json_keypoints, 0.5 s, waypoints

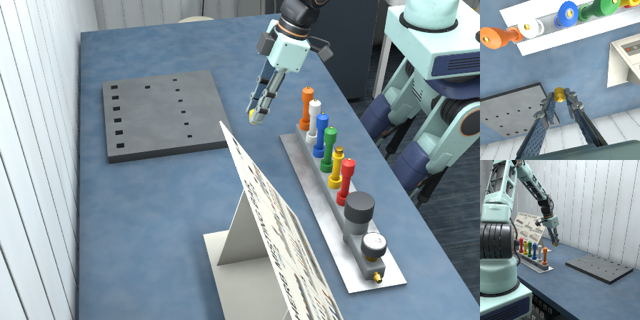R 560 308 146, 36 1 -93, -1 100 1, 24. Base. Camera 794 1314 834, -15 -77 -62, -98 20 -1
{"arm": {"points": [516.7, 307.5, 257.4, 560.3, 286.6, 145.4, 560.0, 330.3, 145.7]}, "base": [0.0, 0.0, 0.000]}

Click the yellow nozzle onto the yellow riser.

{"arm": {"points": [417.8, 416.2, 286.7, 461.2, 407.3, 174.8, 460.9, 427.3, 174.8]}, "base": [0.5, 0.1, 0.000]}
